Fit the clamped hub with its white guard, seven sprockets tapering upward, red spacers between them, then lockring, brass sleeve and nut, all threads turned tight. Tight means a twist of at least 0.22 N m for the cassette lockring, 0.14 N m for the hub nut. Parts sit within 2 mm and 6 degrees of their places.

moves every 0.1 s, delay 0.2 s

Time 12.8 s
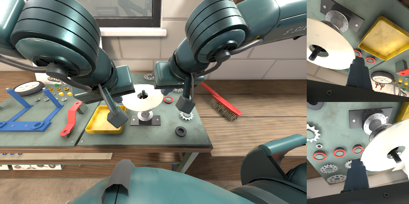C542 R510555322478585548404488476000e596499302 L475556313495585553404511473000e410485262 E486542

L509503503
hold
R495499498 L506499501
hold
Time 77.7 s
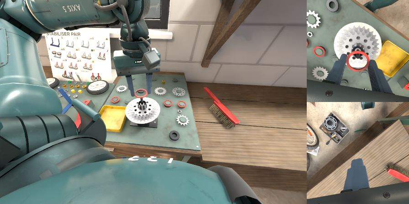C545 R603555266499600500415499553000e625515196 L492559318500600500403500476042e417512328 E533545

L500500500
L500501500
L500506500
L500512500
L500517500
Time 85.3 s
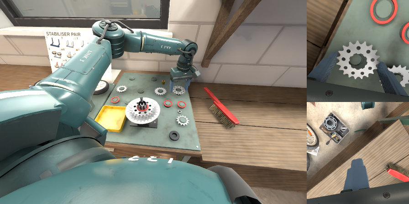C545 R603555266499600500415499553000e625515196 L537593367500600500403500477079e466525343 E533545

L472467470
L470468468
L470470468
L469472467
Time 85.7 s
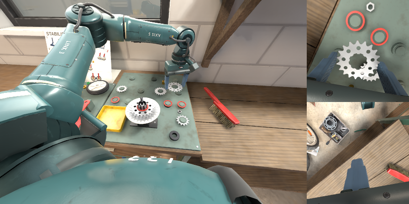C545 R603555266499600500415499553000e625515196 L527580357501600501403501477079e453516341 E533545

L469473466e467488488
L468474465
L467476464
L466480463
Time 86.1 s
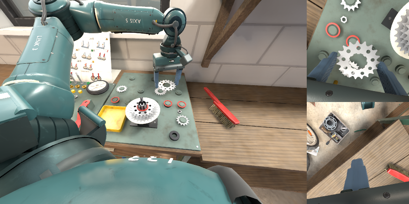C545 R603555266499600500415499553000e625515196 L514568343501600501403501477079e439511337 E533545

L466483463
L469488466e472501487
L473495470e476502488
L481504479
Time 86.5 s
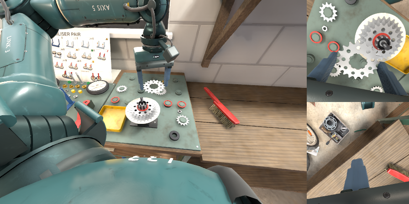C545 R603555266499600500415499553000e625515196 L500559327501600501403501476079e425510331 E533545

L489509488
L495507495
hold
hold
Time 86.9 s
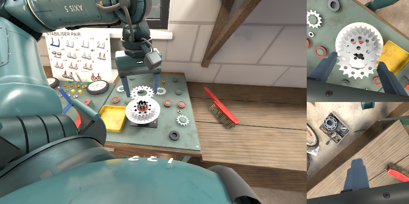C545 R603555266499600500415499553000e625515196 L492559318500600500403500476079e418512328 E533545

hold
L500507500
L500514500
L500518501
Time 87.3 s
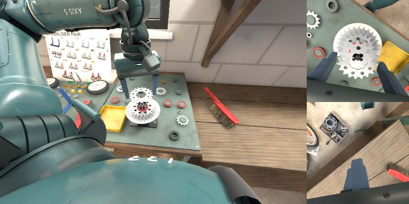C545 R603555266499600500415499553000e625515196 L492560318500600500403500476079e417513328 E533545

L500518501
L500515500
L500511500
hold
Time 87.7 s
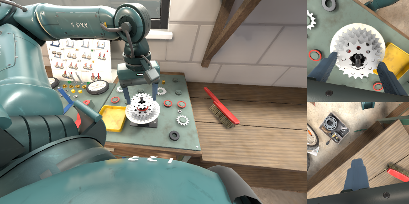C545 R603555266499600500415499553000e625515196 L491567318500600500403500476079e417515329 E533545

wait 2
L500500500
L500502500
hold
L500502500
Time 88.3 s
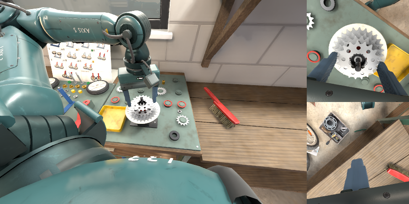C545 R603555266499600500415499553000e625515196 L492569318500600500403500476079e417516330 E533545

L500503500
L500505500
L500506500
L500506500
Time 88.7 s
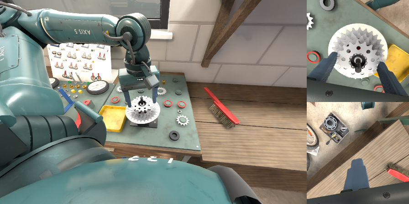C545 R603555266499600500415499553000e625515196 L492571318500600500403500476079e417517330 E533545

L500505500
L500505500
L500505500
hold
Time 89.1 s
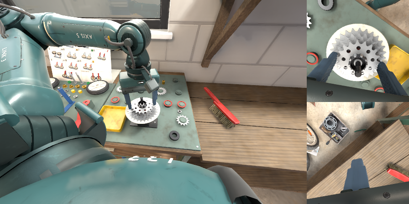C545 R603555266499600500415499553000e625515196 L491573318500600500403500476079e417518330 E533545

hold
L500500500500500500510
L500500500500500500508
L500499500
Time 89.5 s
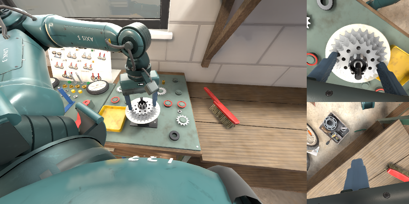C545 R603555267499600500415499553000e625515196 L492574318500600500403500476079e417518330 E533545

L500495500
L500485500e500492497
L500476500500500500467e500488495
L501469501
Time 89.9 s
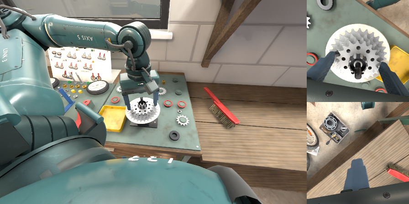C545 R603555266499600500415499553000e625515196 L491573318500600500403500476087e417518330 E533545

L503468503
L510475509500499500500
L519486517500498500500
L528500526500497500500
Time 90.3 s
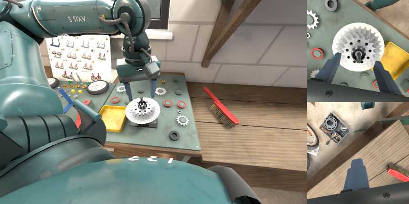C545 R603555266499600500415499553000e625515196 L492562318500600500403500476060e417513329 E533545

L535512532500495500500e532492512
L536523533500494500500e534497513
L534530531500494500500e534502513
L530538528501494500500
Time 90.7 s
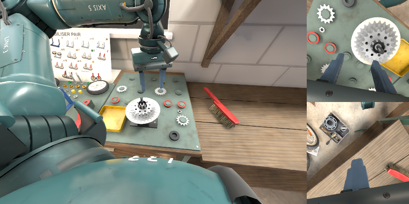C545 R603555266499600500415499553000e625515196 L503560328500600500404500472054e428510332 E533545

L527542525501494500500
L521546520501495499500
L516546515500496499500
L509538508500497499500e513512506
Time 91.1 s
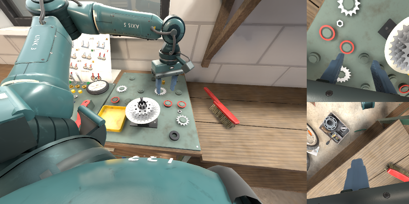C545 R603555266499600500415499553000e625515196 L516575340499600500407499464054e441512338 E533545

L504527504
L501513501
L500505500
hold
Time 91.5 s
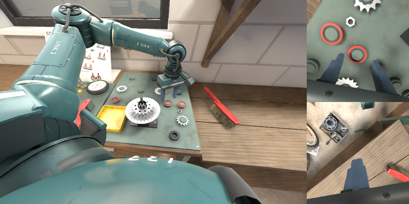C545 R603555266499600500415499553000e625515196 L520590345500600500408500460054e447518341 E533545

hold
L500505501
L500510501
L500513501
